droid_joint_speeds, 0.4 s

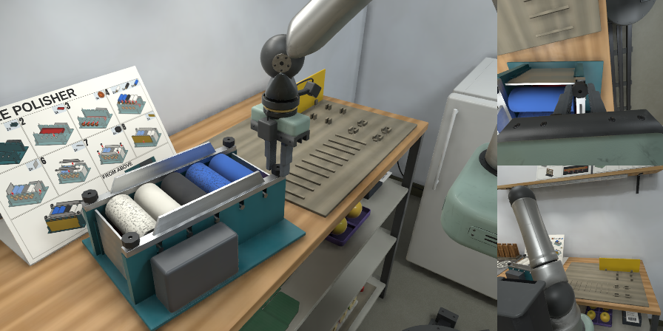R joints -47 31 -10 106 8 43 129, 431 316 970, 0 0 -100, -99 12 0, 26. Torso joints 574. Base. Camera 34 918 1408, 53 -67 -52, -79 -62 0

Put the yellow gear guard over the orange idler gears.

[0.00, 0.00, 0.00, 0.00, 0.00, 0.00, 0.00, 0.67, 0.000, 0.000, 0.000, 0.000]
